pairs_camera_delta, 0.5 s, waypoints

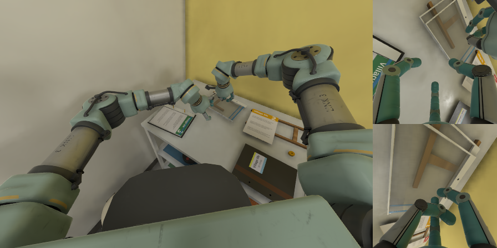R 235 -147 754, 33 36 88, 70 -72 3, 21, tips 0 28 101, 11 7 146, -12 7 147. L 110 -73 675, 45 21 87, 62 -77 -13, 64, tips 0 40 146, 35 -19 147, -35 -20 147. Base. Head -8 51. Camera 1339, 0 -63 -78

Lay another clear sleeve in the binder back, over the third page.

R: position x=+77 y=-60 z=+34 rotation rx=-3.7 ry=-7.3 rz=-3.5 grip=-1 thumb thumb_x=+0 thumb_y=+0 thumb_z=+1 index index_x=+0 index_y=+0 index_z=+0 middle middle_x=+0 middle_y=+0 middle_z=-1 | L: position x=+79 y=-40 z=+16 rotation rx=+0.0 ry=-4.7 rz=-5.5 grip=-1 thumb thumb_x=+0 thumb_y=+0 thumb_z=+0 index index_x=+0 index_y=+0 index_z=+0 middle middle_x=+0 middle_y=+0 middle_z=+0 | base forward=+0 left=+0 turn_left=+0.0
